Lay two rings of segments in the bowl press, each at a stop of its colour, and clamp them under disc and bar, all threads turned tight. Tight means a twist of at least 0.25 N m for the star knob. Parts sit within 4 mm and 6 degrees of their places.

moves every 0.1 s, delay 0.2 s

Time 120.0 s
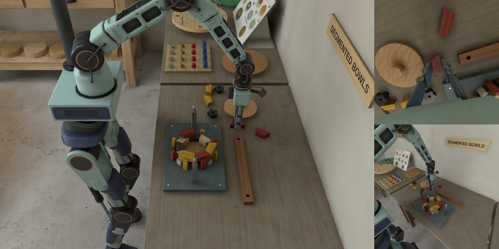C543 R552753521500600500497500400026e496615517

hold
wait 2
R500492500
R499481499500501500500
R496470496500504500500
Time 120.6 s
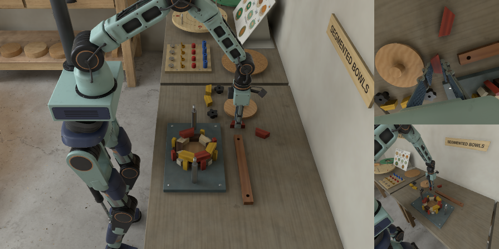C543 R552752521500600500497500400025e496615517

R490465493500508500500
R483465488500512500500
R476471482500516501500
R471477477500518501500
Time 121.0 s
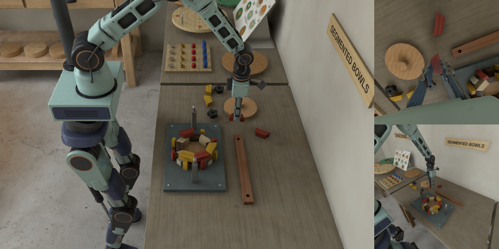C543 R549739519501600500489500401025e490606516

R468482475501519501500
R466485473500519501500
R465488473500519501500
R465490472500519501500
